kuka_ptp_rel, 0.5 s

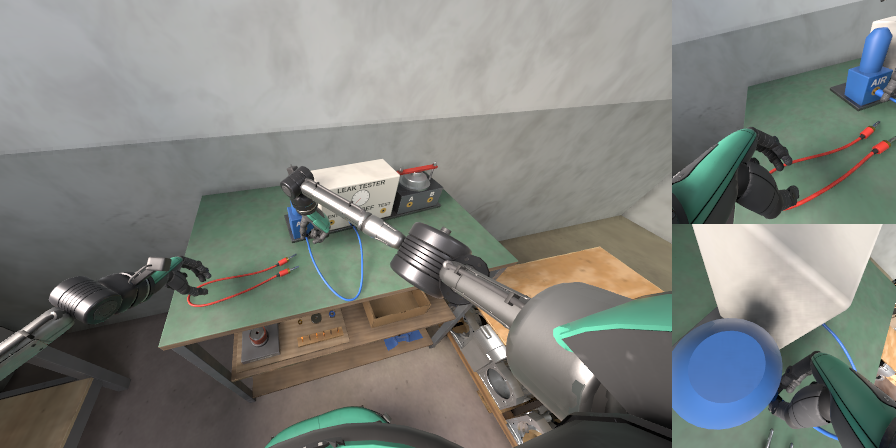R joints 59 6 -52 54 32 -96 121, 587 -68 871, 2 42 -91, 8 -90 -42, 12, tips 21 37 125, 26 57 126, 4 73 125, -10 41 66, -22 39 59. L joints 17 61 -34 112 45 -43 56, 480 211 889, 5 -42 -91, -100 -10 -1, 27, tips 15 -26 124, 24 -67 125, 6 -68 125, -10 -40 66, -21 -39 59. Torso joints 323. Base. Camera 104 -22 1384, 70 -20 -69, -26 -96 1

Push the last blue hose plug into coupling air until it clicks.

R: PTP_REL {A1 -0.51, A2 0.54, A3 0.07, A4 1.12, A5 0.00, A6 -0.32, A7 0.23}
R: GRIP(0.0)
R: SET_thumb({thumb_x -10.3, thumb_y -15.8, thumb_z 4.1})
R: SET_index({index_x 2.8, index_y 15.1, index_z 4.9})
R: SET_middle({middle_x 0.6, middle_y -3.9, middle_z 0.0})
L: PTP_REL {A1 0.66, A2 -0.84, A3 -0.02, A4 0.28, A5 -0.49, A6 -1.20, A7 0.66}
L: GRIP(26.7)
SET_base({forward -0.3, left 0.1, turn_left 0.00})
